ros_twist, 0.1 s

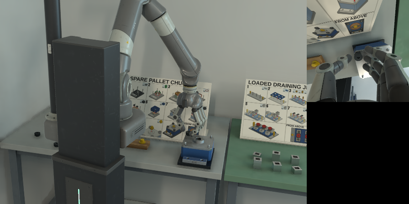R 440 -165 856, 0 -4 -100, -2 -100 4, 34, tips 0 -30 176, 30 28 178, 0 28 178, -30 27 178. Base. Camera -1125 -732 1575, 85 41 -34, 44 -90 3

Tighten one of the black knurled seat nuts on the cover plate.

twist: {linear: {x: -0.011, y: -0.008, z: -0.005}, angular: {x: -0.01, y: -0.01, z: 2.19}}
gripper: {position: 0.035}
thumb: {thumb_x: 0.000, thumb_y: 0.000, thumb_z: 0.000}
index: {index_x: 0.000, index_y: 0.000, index_z: 0.000}
middle: {middle_x: 0.000, middle_y: 0.000, middle_z: 0.000}
ring: {ring_x: 0.000, ring_y: 0.000, ring_z: 0.000}
cmd_vel: {linear: {x: 0.000, y: 0.000}, angular: {z: 0.00}}
